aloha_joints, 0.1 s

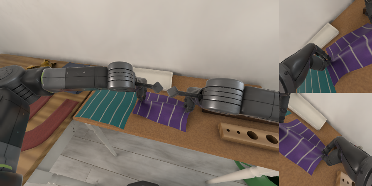R joints 100 41 -85 126 54 -91 86, 482 -108 65, 1 1 -100, 100 -3 1, 0, tips 15 35 123, 22 46 124, 6 53 121, -10 43 56, -22 42 51. L joints 102 40 -87 120 -124 80 -106, 506 91 65, 0 -1 -100, -99 16 -1, 0, tips 19 -38 124, 28 -50 125, 6 -44 124, -10 -43 56, -22 -42 51. Torso joints 157. Base. Head 12 36. Camera 182 18 453, 66 16 -73, 20 -98 -4
[1.786, 0.697, -1.525, 2.100, -2.160, 1.405, -1.854, 0.00, 0.019, -0.038, 0.124, 0.028, -0.050, 0.125, 0.006, -0.044, 0.124, -0.010, -0.043, 0.056, -0.022, -0.042, 0.051, 1.748, 0.707, -1.483, 2.203, 0.939, -1.592, 1.499, 0.00, 0.015, 0.035, 0.123, 0.022, 0.046, 0.124, 0.006, 0.053, 0.121, -0.010, 0.043, 0.056, -0.022, 0.042, 0.051, 0.157, 0.000, 0.000, 0.000, 0.202, 0.621]

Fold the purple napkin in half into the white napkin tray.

[1.832, 0.693, -1.492, 2.093, -2.095, 1.435, -1.875, 0.00, 0.018, -0.064, 0.112, 0.019, -0.035, 0.119, 0.004, -0.034, 0.117, -0.010, -0.043, 0.056, -0.021, -0.042, 0.051, 1.811, 0.703, -1.465, 2.189, 1.010, -1.606, 1.483, 0.00, 0.018, 0.058, 0.113, 0.019, 0.034, 0.119, 0.005, 0.048, 0.119, -0.010, 0.043, 0.056, -0.021, 0.041, 0.051, 0.156, 0.000, 0.000, 0.000, 0.200, 0.620]
